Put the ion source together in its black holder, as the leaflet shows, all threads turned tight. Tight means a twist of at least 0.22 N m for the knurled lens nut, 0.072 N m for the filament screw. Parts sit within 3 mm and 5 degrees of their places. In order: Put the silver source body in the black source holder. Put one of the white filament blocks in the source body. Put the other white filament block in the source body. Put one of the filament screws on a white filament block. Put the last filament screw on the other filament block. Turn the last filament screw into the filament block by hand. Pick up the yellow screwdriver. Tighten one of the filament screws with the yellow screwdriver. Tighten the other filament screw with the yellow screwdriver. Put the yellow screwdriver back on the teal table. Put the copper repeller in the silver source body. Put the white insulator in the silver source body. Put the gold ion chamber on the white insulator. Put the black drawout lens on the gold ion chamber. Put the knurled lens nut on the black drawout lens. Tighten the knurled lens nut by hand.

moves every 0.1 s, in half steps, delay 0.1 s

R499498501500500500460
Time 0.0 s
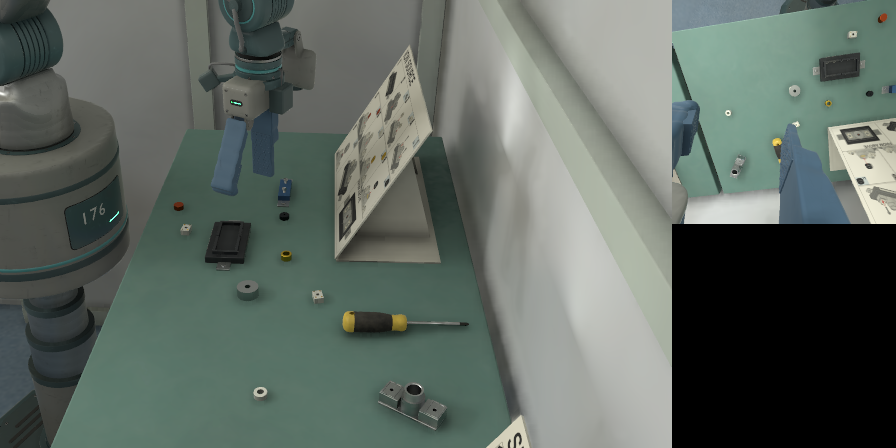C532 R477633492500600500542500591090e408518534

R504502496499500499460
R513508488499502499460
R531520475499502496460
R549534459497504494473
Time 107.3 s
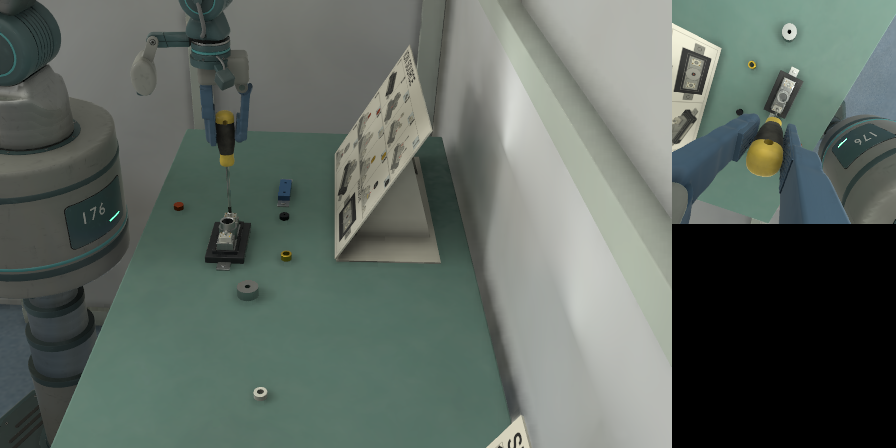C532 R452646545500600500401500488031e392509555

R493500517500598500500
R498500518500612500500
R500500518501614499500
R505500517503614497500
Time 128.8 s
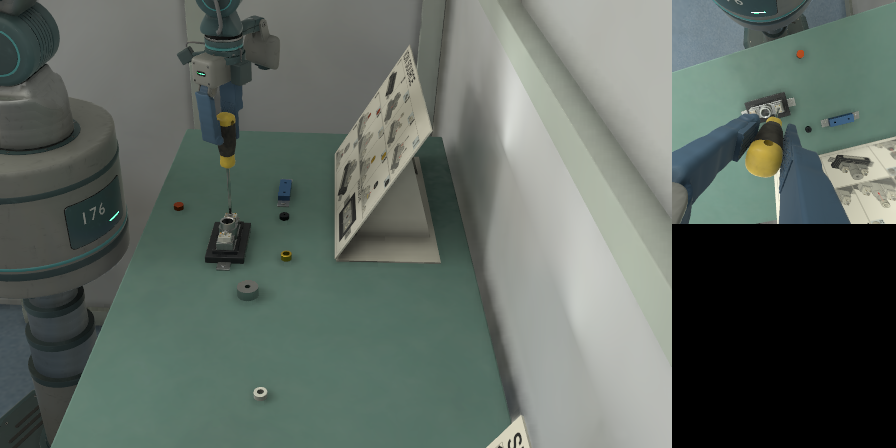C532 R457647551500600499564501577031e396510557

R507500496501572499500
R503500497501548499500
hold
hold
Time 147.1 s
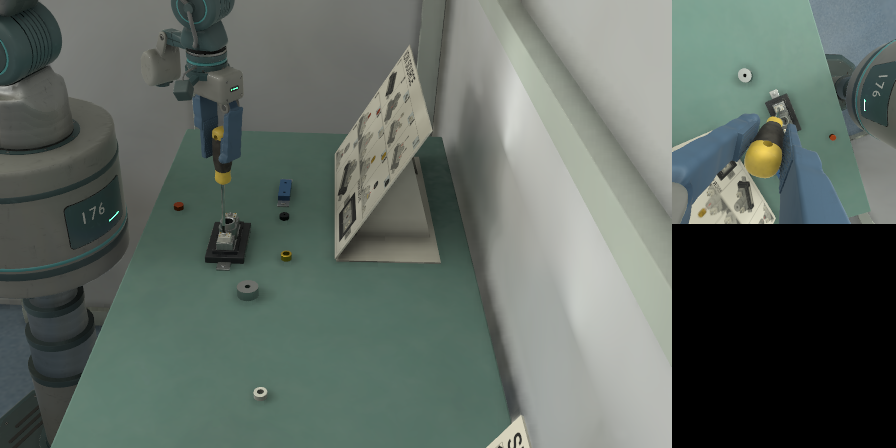C532 R453645531500600500429500571031e394510550

R506506510500616500500
R507506507500616500500
R508506506500614500500
R508506503500614497500
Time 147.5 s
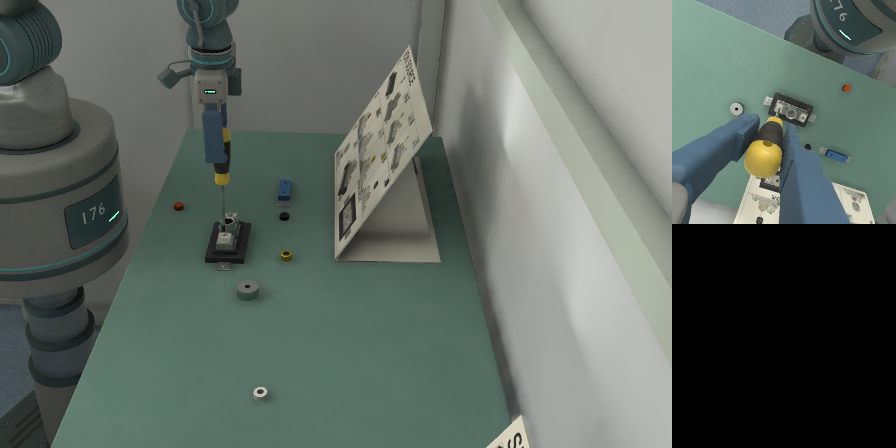C532 R455645533499600500502500600031e394510551

R508506500499616499500
R509500498500616500500
R507500496500614500500
R507500493500614500500
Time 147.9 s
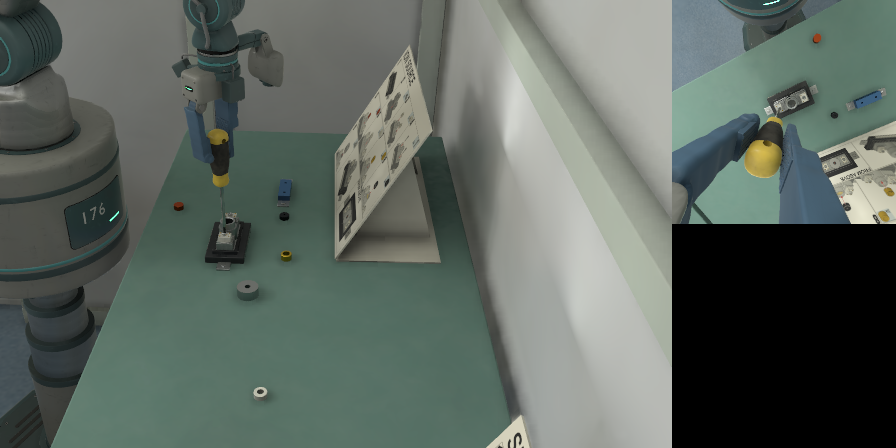C532 R457646533500600500574500567031e396511550

R505500493500614500500
R505500490500614500500
R501500489500614500500
R498500489500614500500
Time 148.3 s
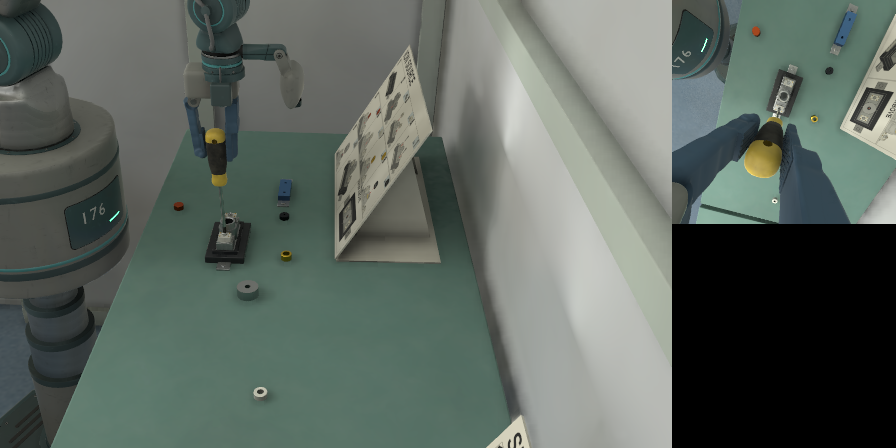C532 R459646531499600500600501494031e398511549

R498500489499614499500
R495500488499614499500
R494500490500614500500
R491500490500614500500
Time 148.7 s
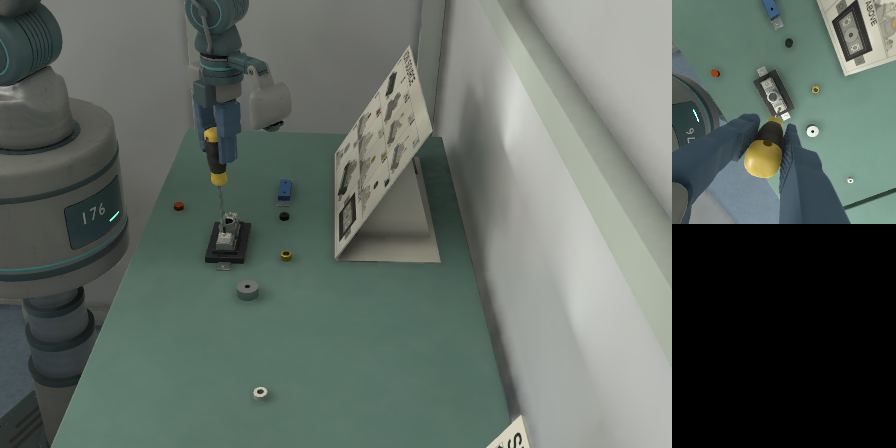C532 R458646528500600500557500418031e398512548

R489500491500610500500
R490500495500590500500
R492500497499562501500
R496496498
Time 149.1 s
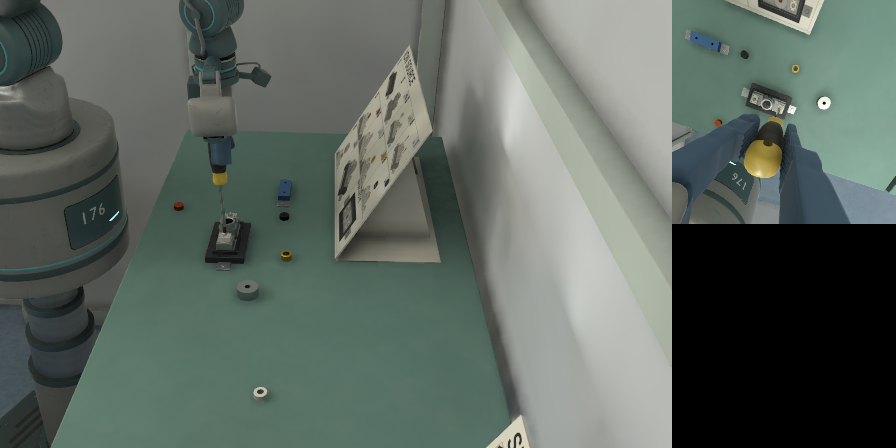C532 R457646527500600501501501400031e397511548

R497492500497498500500
R501488501499472499500
R503488503499450499500
R505492506500420500500
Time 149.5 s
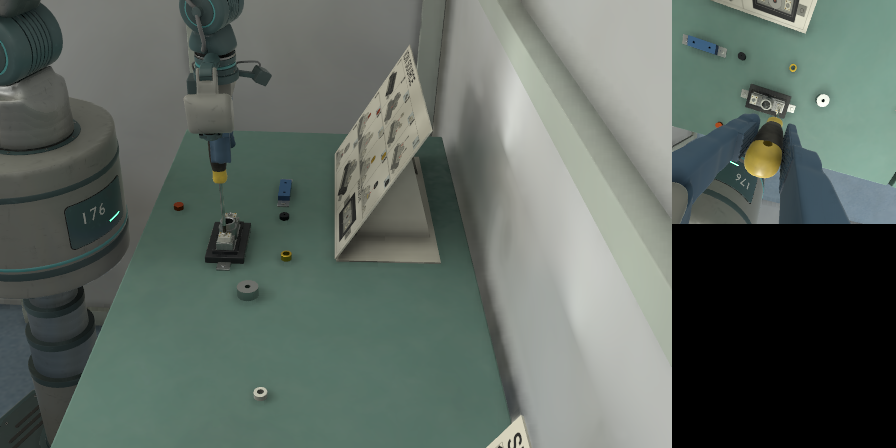C532 R457645527500600500506500400031e396511548

R505496509500394500500
R505498512500382500500
R504498513500378500500
R502498514500378500500
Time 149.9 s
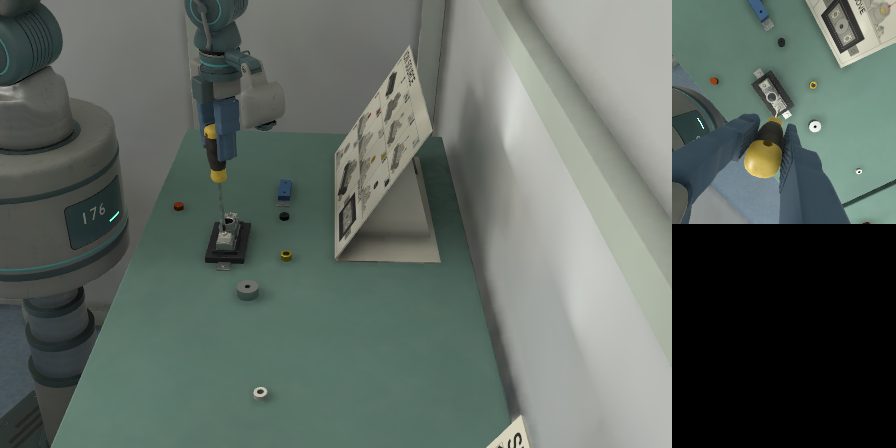C532 R459645529500600500571500430031e397511549

R499498514501378499500
R494498514501378499500
R489496512501378499500
R488496511500378500500
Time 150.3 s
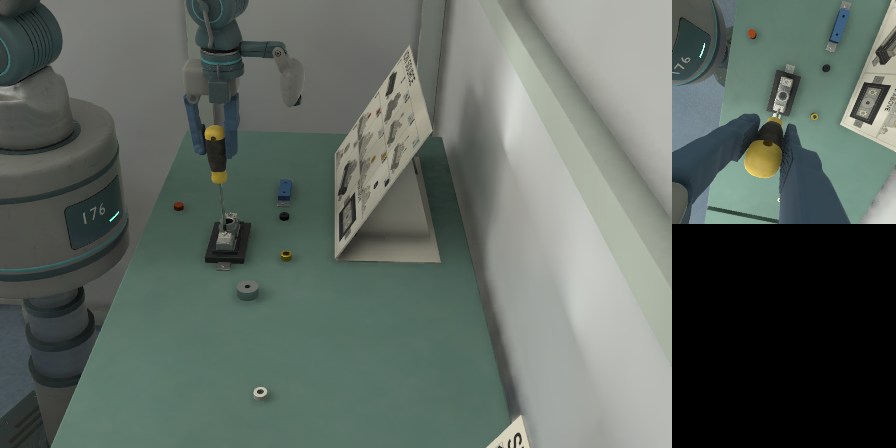C532 R458645532500600500600500509031e397511550

R488496508500378500500
R487498506500378500500
R486498502500378500500
R484498501500376500500
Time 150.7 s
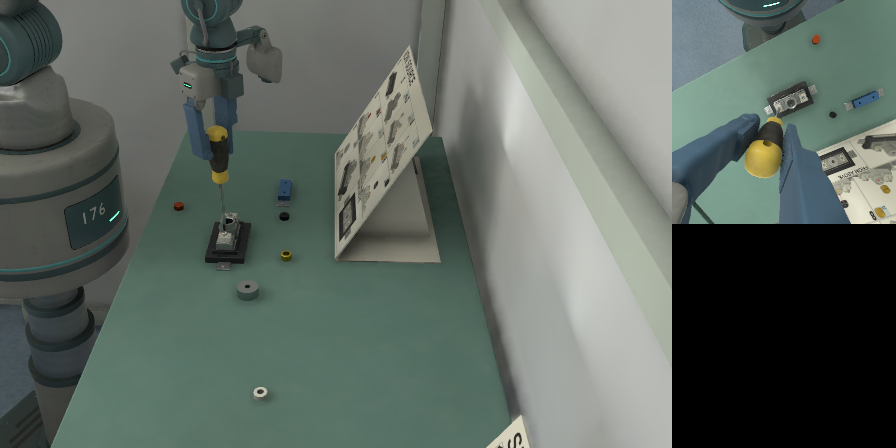C532 R456645533501600500549500587031e394510551

R485498498499376501500
R485498495499378501500
R488496492499378501500
R489496491500378500500
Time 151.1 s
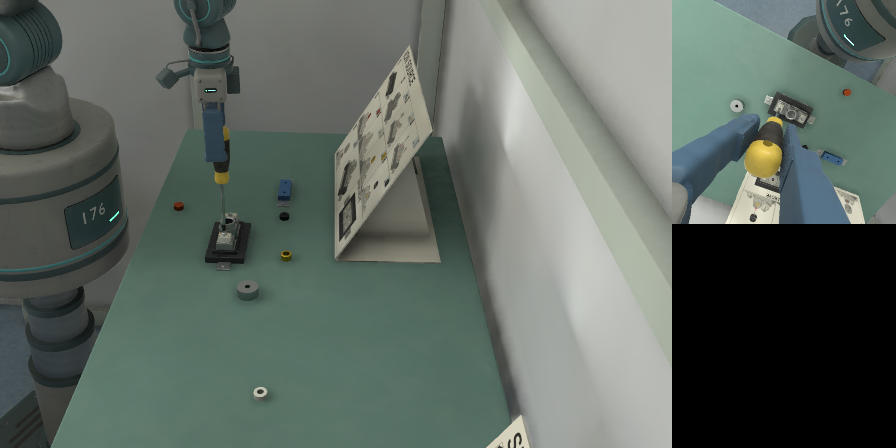C532 R454645532500600500476500597031e393510551

R491498490500376500500
R494498487499376501500
R496498487499382501500
R499498490497404500500
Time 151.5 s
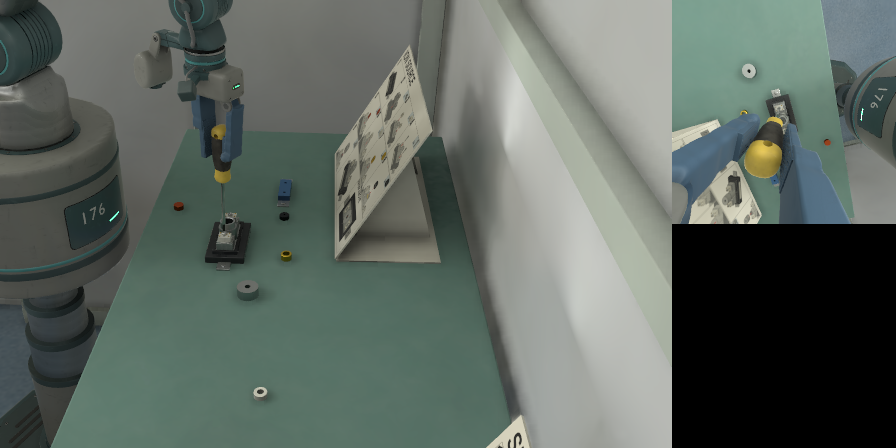C532 R453645530500600500410500544031e393510550

R499498493499432499500
R499496496499462499500
R499496499500484500500
hold
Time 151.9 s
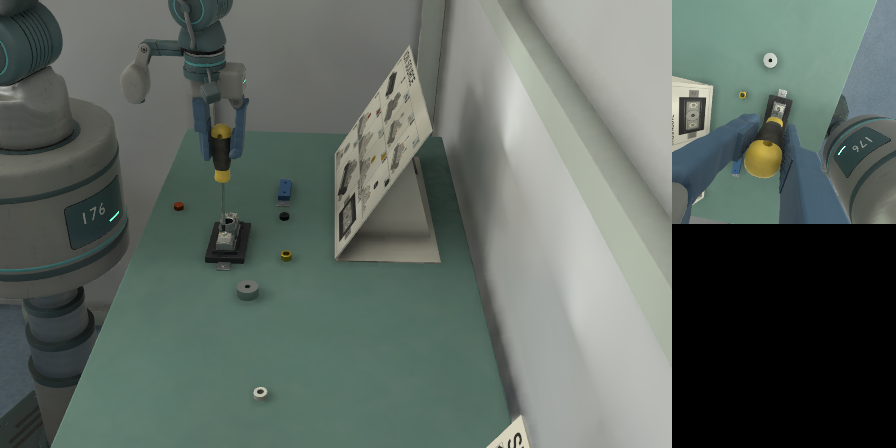C532 R453645529500600500400500503031e393510550

hold
R499500501
R499502501
R499506501
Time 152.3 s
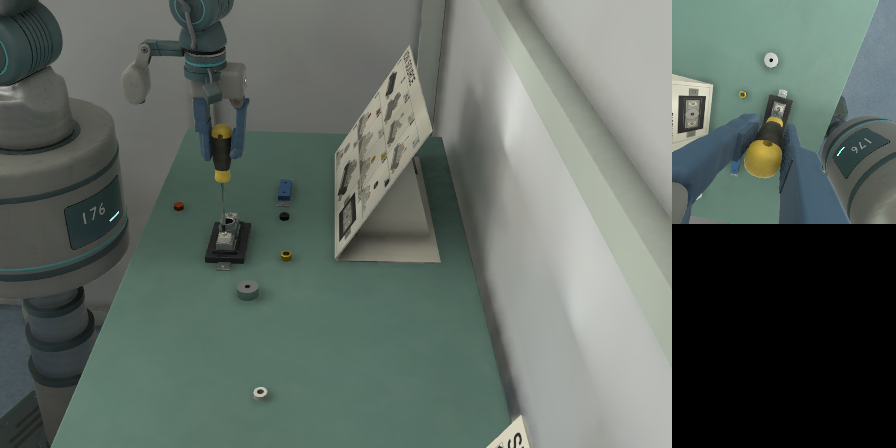C532 R453645529500600500400500502031e393510550

R497506500500502500500
R497504503500518500500
R496502504500542500500
R495500510500574500500
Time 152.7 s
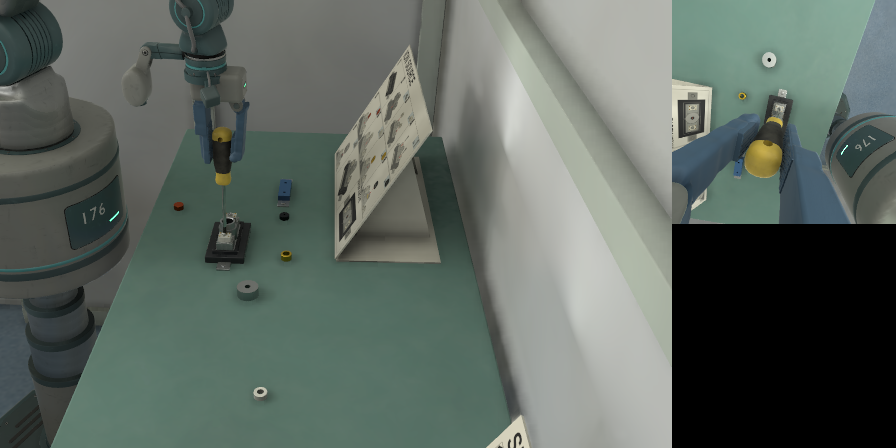C532 R453646529500600500401500511031e394510549

R497500511500598500500
R498500513500612500500
R502500511501614499500
R505500512501614499500
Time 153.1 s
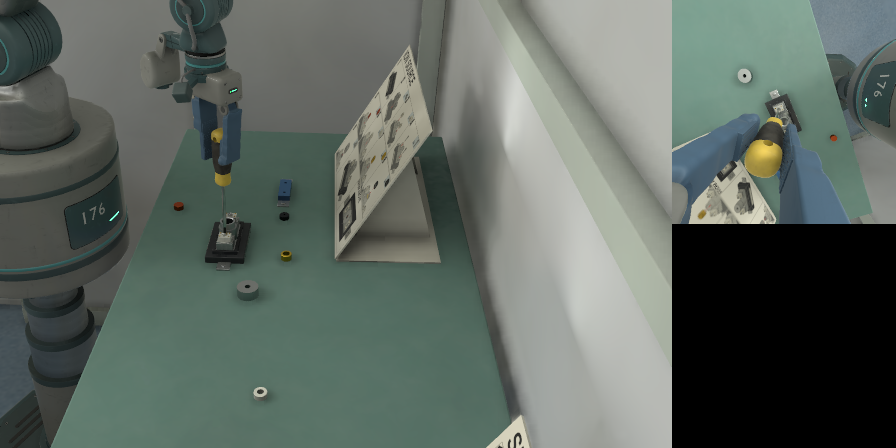C532 R453646531500600500430500571031e394510550

R506500510501614499500
R508500509501614499500
R508500506501614499500
R511500503501614499500
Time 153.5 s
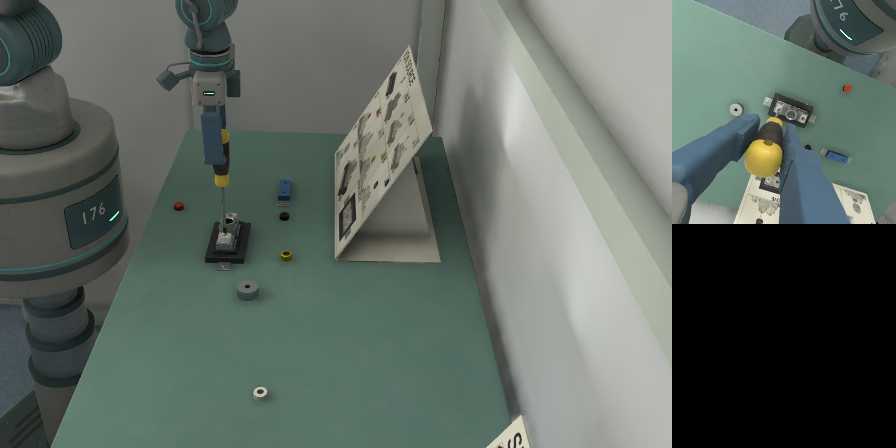C532 R454646533500600500503500600031e395510551

R511500501500614500500
R510500499499614499500
R507500496499614499500
R507500493499614499500
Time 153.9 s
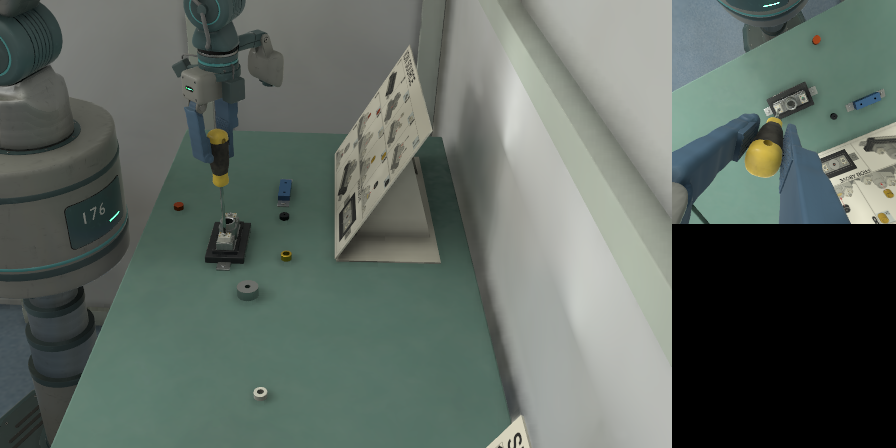C532 R457646533500600500574500568031e397511550

R508500491500614500500
R503500489500614500500
R501500489499614499500
R498500489497614500500
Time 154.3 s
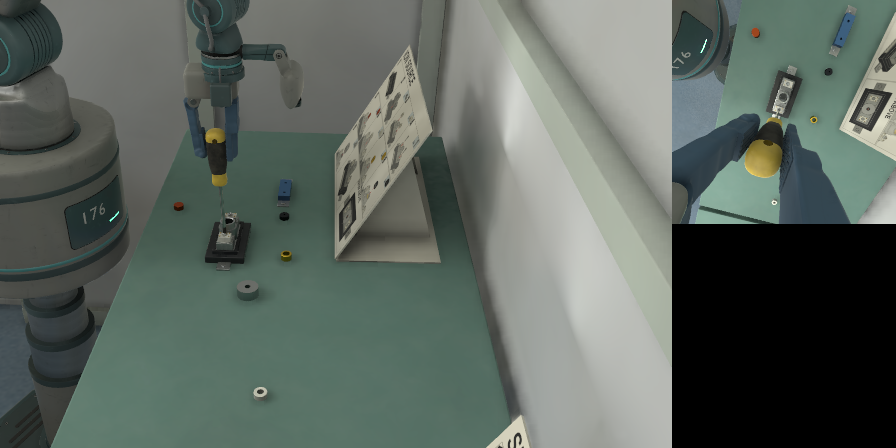C532 R459646531500600501600500494031e398511549

R498500489499614501500
R496500487500614503500
R492500488501614501500
R489500491500614500500
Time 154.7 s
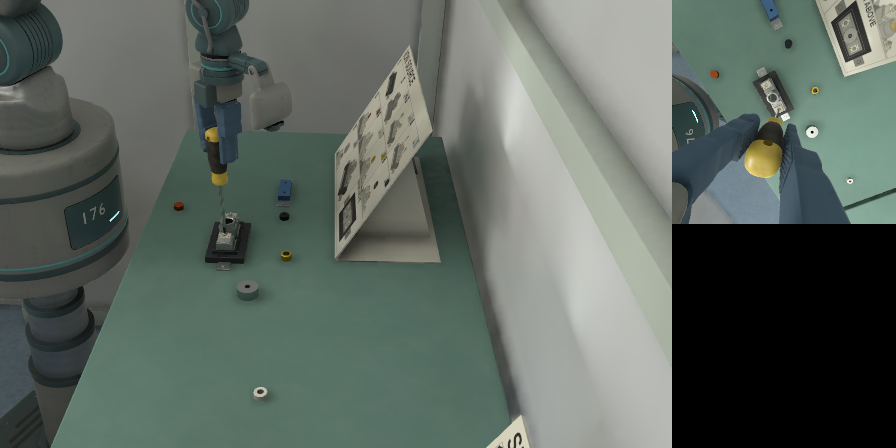C532 R459646529500600500565500424031e398512549

R488500492499610501500
R490500495500590503500
R492500497501562501500
R494496500
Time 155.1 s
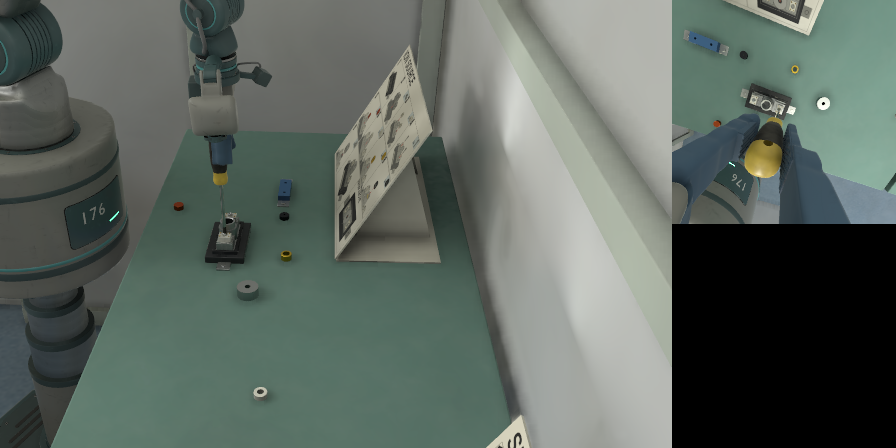C532 R457646527500600500497500400031e397511548

R496492501500498500500
R500488503500472503500
R503488503500450503500
R505492506500420500500
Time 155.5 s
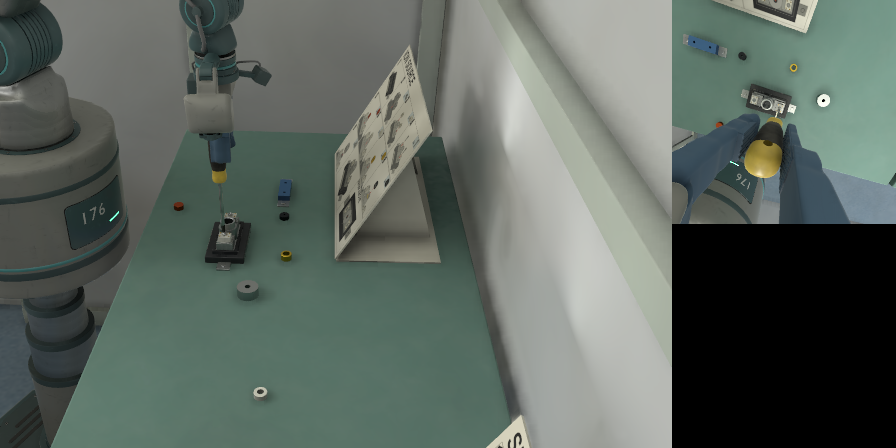C532 R457645527499600500506500400031e396511548

R505496509501394499500
R505498512501382499500
R504498513500378500500
R502498514499378499500
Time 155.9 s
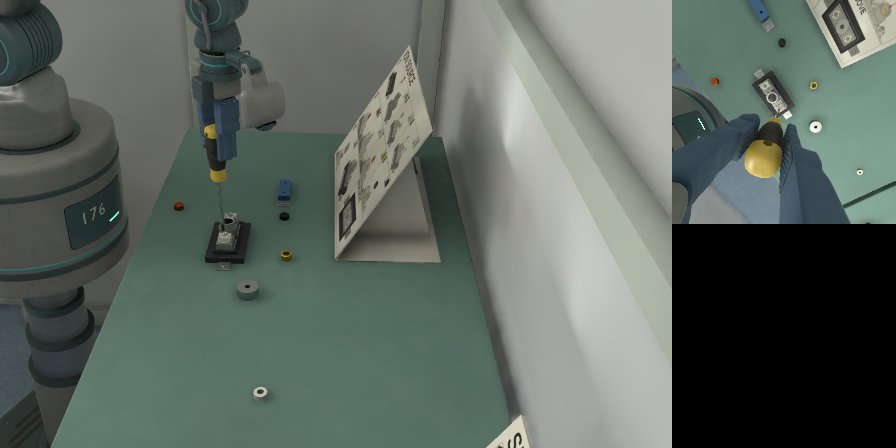C532 R459645529499600500571501430031e397511549

R498496515501378499500
R492496512501378499500
R491496511501378499500
R490498509500378500500
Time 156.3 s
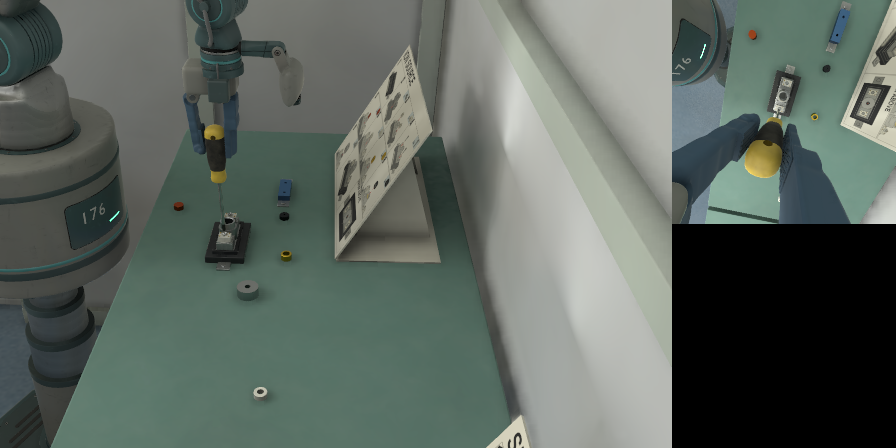C532 R458645532500600500598500519031e396511550

R488498508500378500500
R487498506500376500500
R484496503500376500500
R484498501499378501500
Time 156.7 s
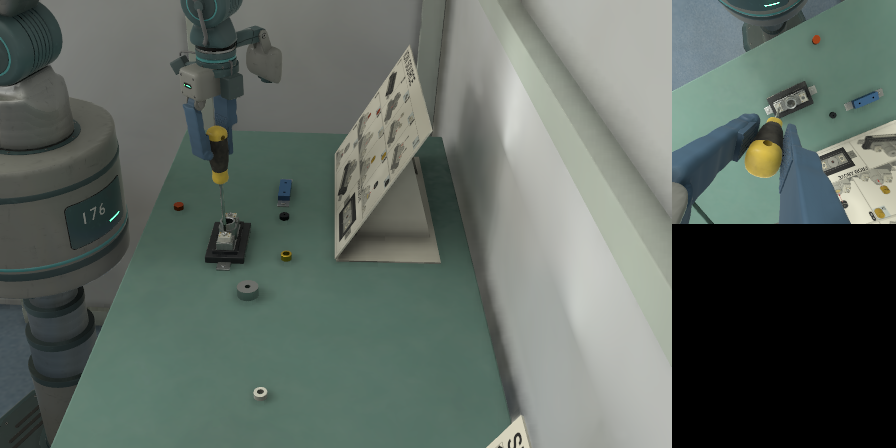C532 R456645533501600500558500582031e395510551

R485498498499378501500
R488498495500378500500
R488496492501378501500
R488496489499378501500
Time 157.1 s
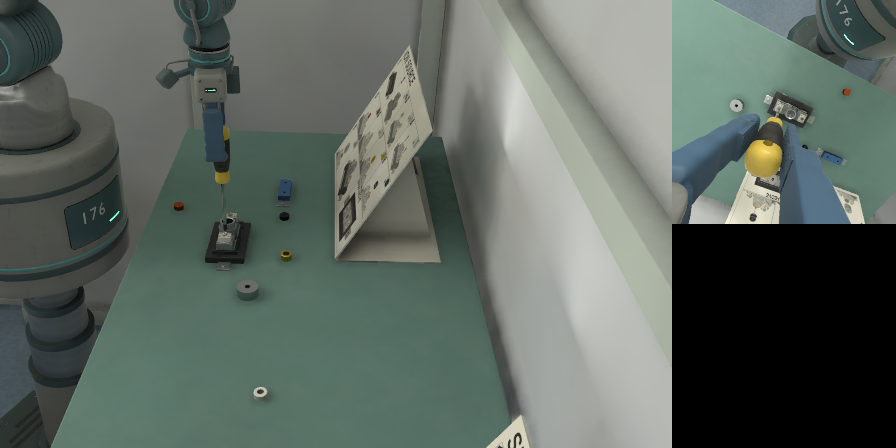C532 R454645533501600500476500597031e393510551

R491498487499376501500
R495498488500376500500
R498498489500382500500
R499498490499404499500
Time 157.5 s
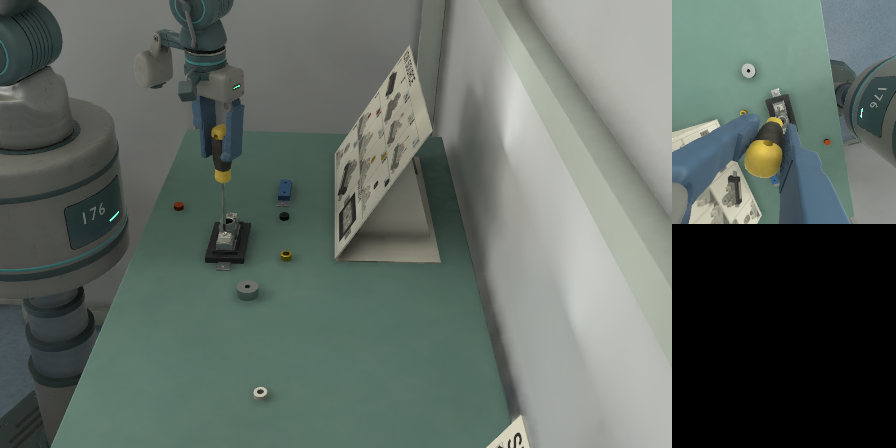C532 R453645530500600501410499544031e393510550

R499498493497432500500
R499496496497462500500
R499496499499484499500
hold
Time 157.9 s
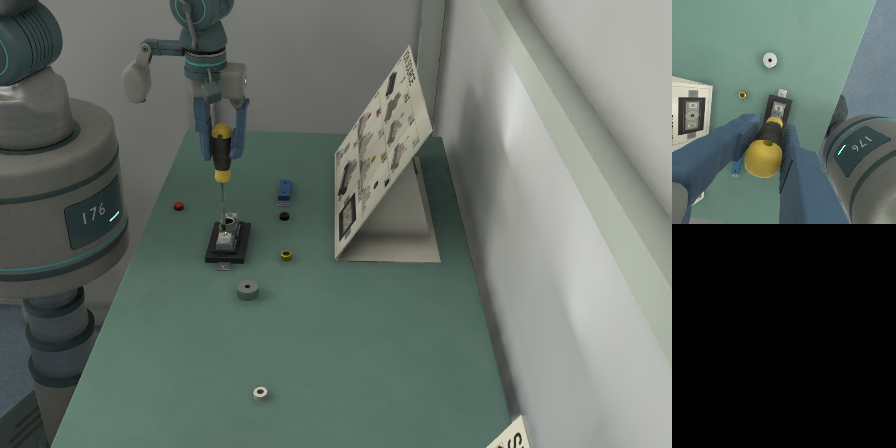C532 R453645529500600500400500503031e393510550

hold
R499498501500500500500
hold
hold
hold
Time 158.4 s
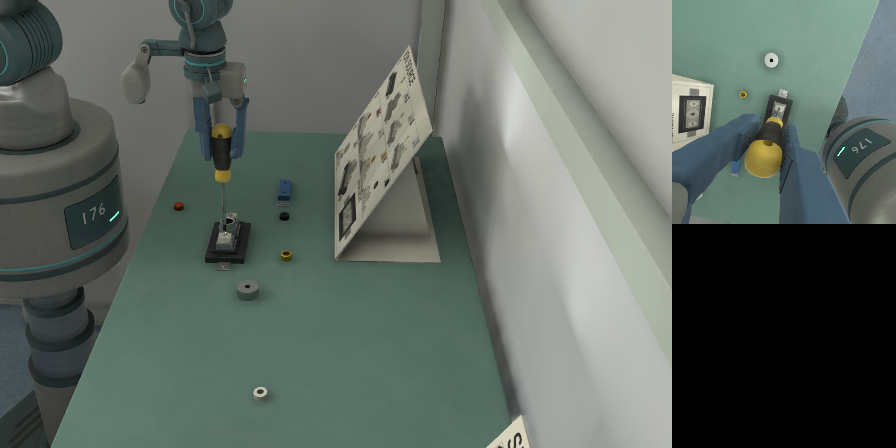C532 R453645529500600500400500502031e393510550

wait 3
R496500498
R497502497
R497506497
R497508500500502500500
R497506503500518500500
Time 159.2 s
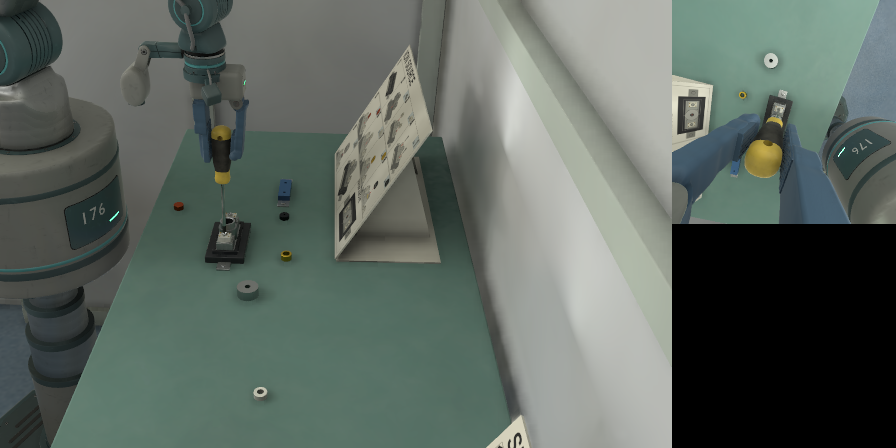C532 R453646528500600500400500503031e394510549

R496502504500542500500
R495500510500574500500
R495500512500598500500
R499500514500612500500
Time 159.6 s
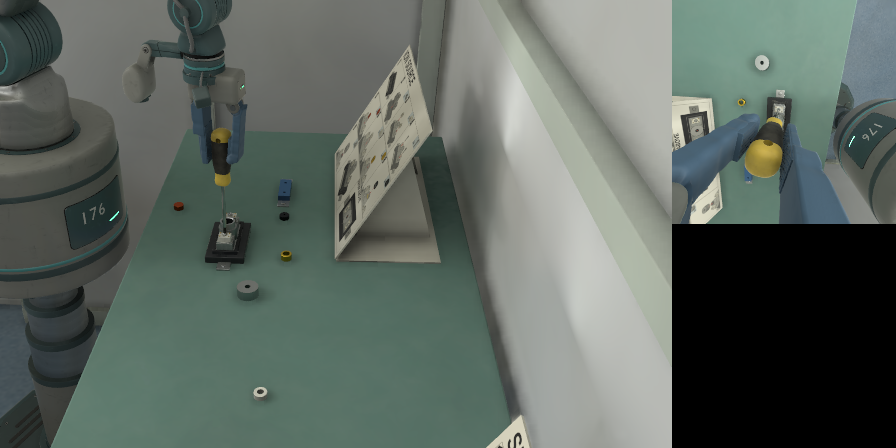C532 R452646529500600500405500530031e394510549

R502500514501614499500
R506500513501614499500
R508500512501614499500
R508500509501616499500
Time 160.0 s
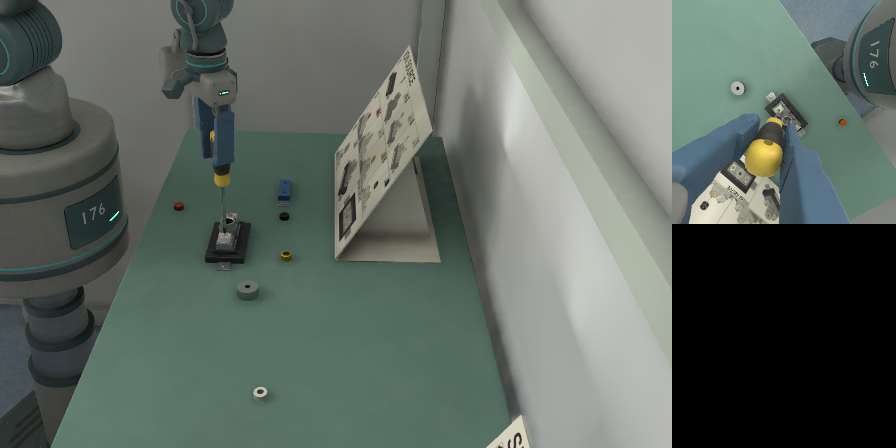C532 R453647532500600499454500589031e394510550

R509500508501616499500
R511500503500616497500
R511500501500614497500
R511500498499614499500
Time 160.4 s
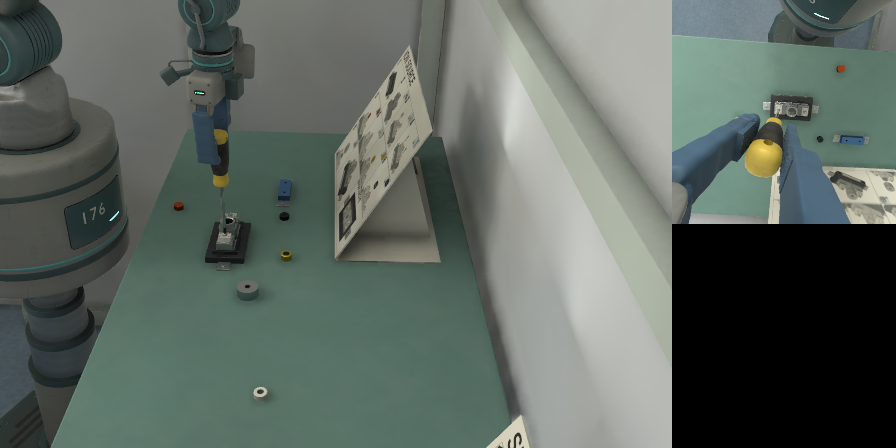C532 R455647533499600500532500595031e395511551

R512500495499614499500
R509500492499616499500
R506500492499616499500
R503500489499616499500
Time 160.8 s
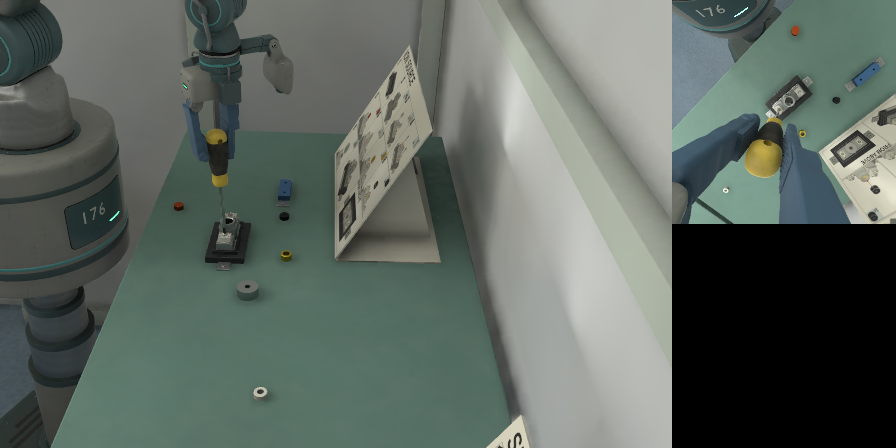C532 R458647533500600500590500543031e397511550

R502500487499614501500
R499500487499614501500
R496500487499614501500
R494500487499614501500
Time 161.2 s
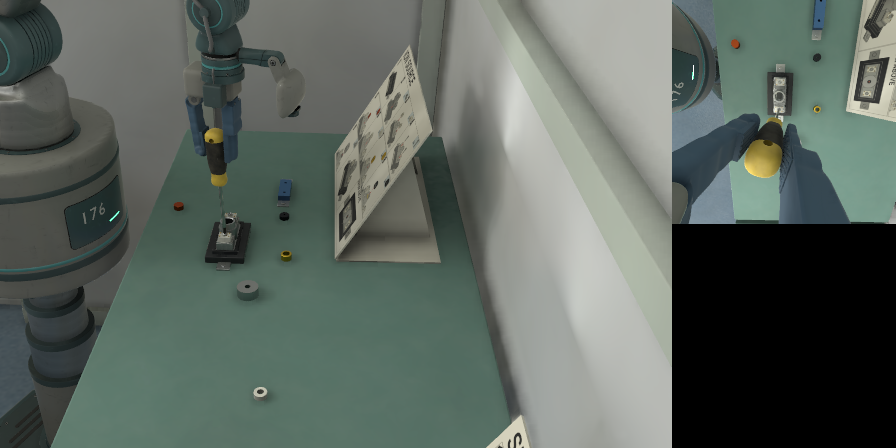C532 R459647530500600501593500464031e398512549

R492500488499614501500
R489500491499614501500
R488500492499610501500
R488500495500590500500
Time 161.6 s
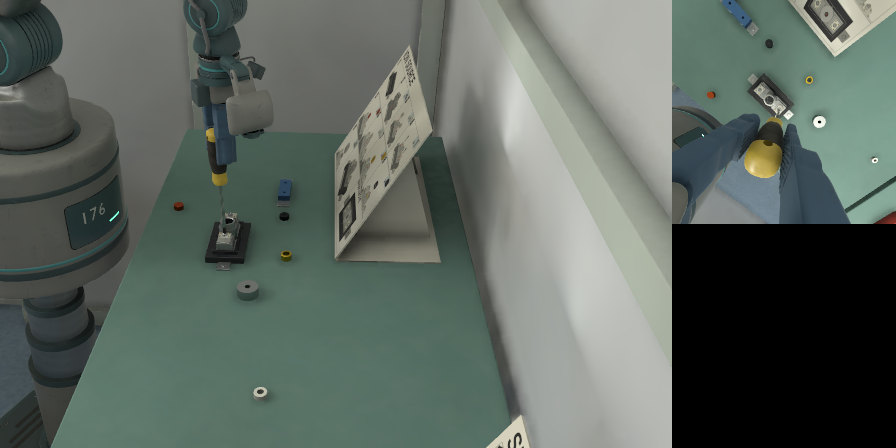C532 R458647528500600500539500408031e398511548

R492500497501562501500
R494496500
R499492501500498503500
R500488503499472501500
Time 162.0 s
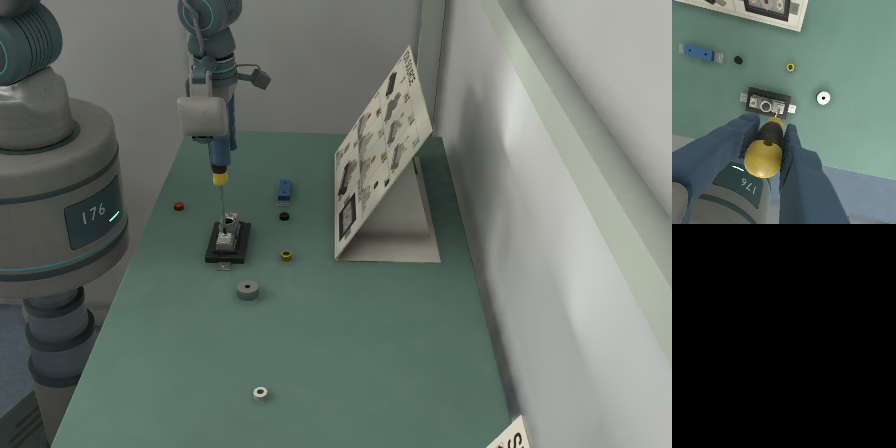C532 R457647527501600500493500400031e397511548

R503488503499454501500
R504492504500426500500
R507496507500402500500
R505498509501390499500
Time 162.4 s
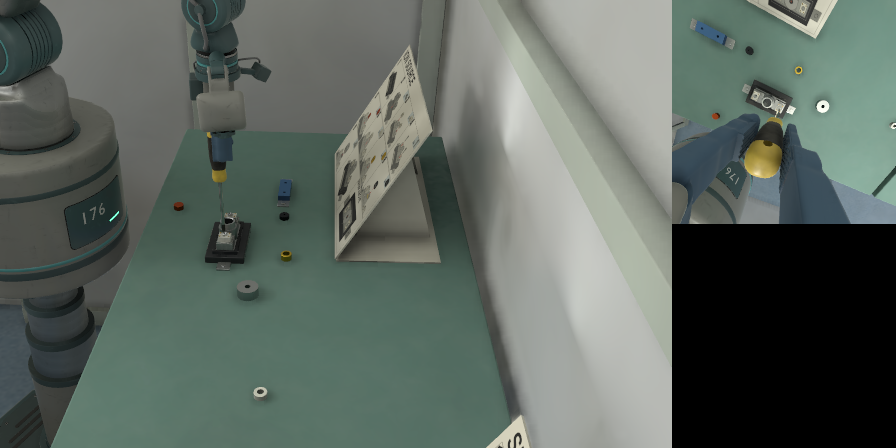C532 R458645528500600500524500403031e397511549

R504498513501388499500
R501496513501388499500
R499496514500388500500
R497498511500388500500
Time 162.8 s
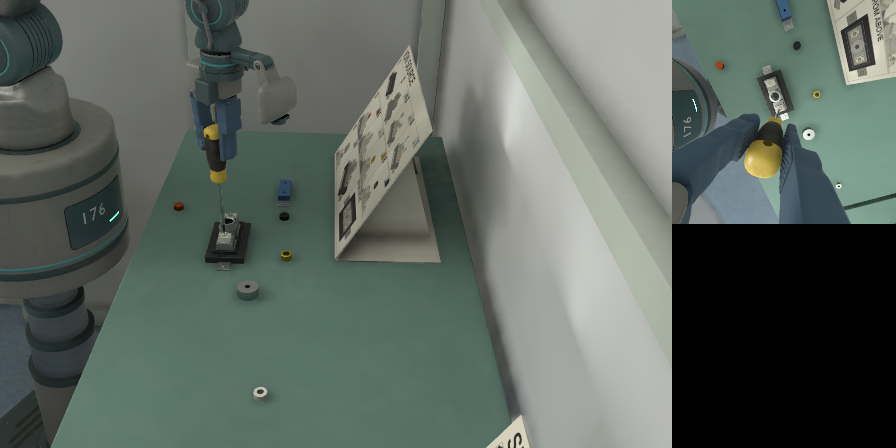C532 R459645530500600500586500449031e397511549

R494498511500388500500
R491498511501388499500
R490496509500388500500
R488496508500388500500
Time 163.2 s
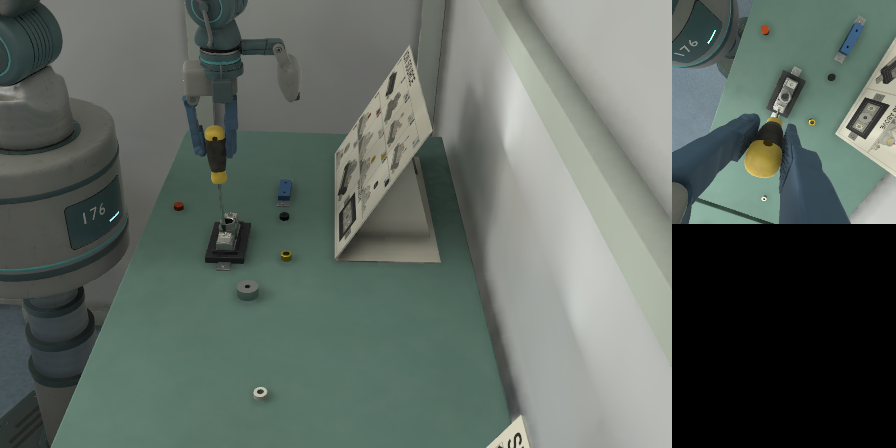C532 R458645532500600500597500525031e396511550

R487496506500386500500
R487498504500386500500
R487498501500392500500
R489498499500412503500
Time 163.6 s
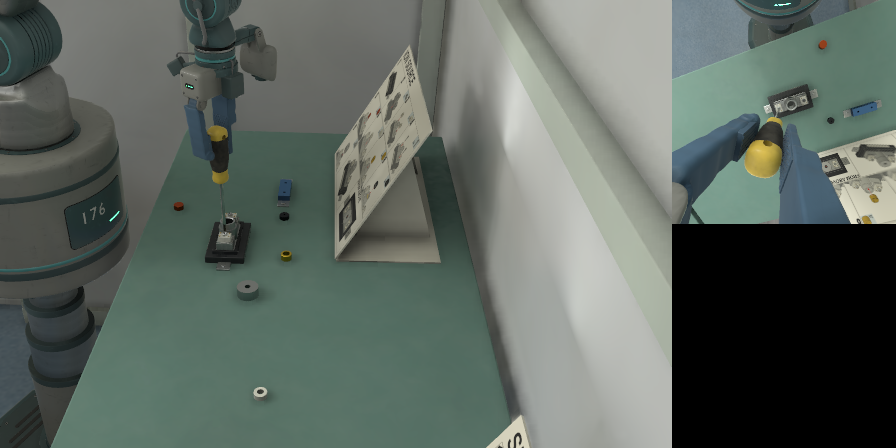C532 R456645533501600500550500587031e394510551

R490498498499436501500
R494498500500466500500
R497498500500486500500
R497496500
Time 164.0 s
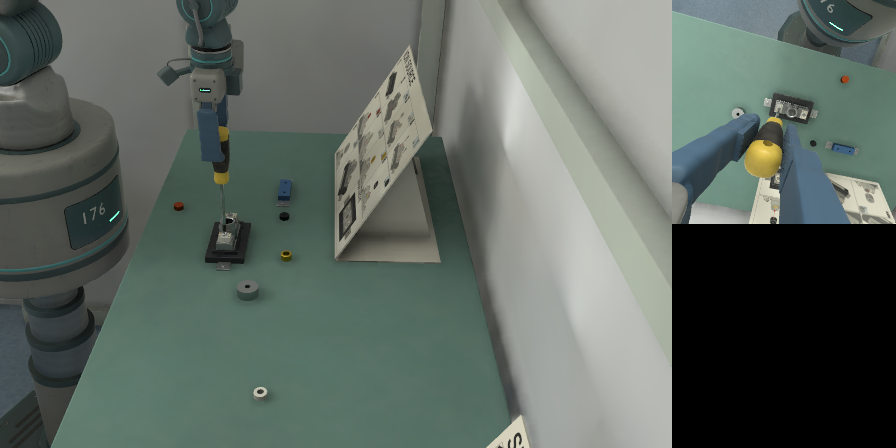C532 R454645533500600500503500600031e394510551

hold
hold
R497500500
R496504498
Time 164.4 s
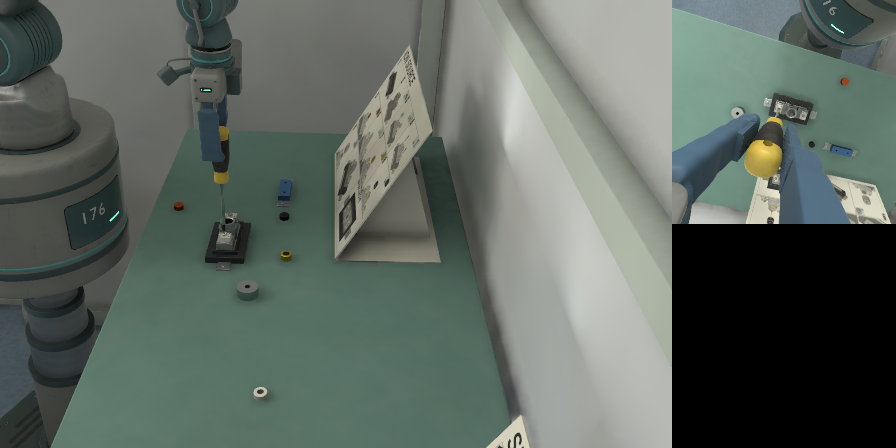C532 R454645533500600500503500600031e394510551

R496506498
R497508500500502500500
R500506500500518500500
R501506501500540500500
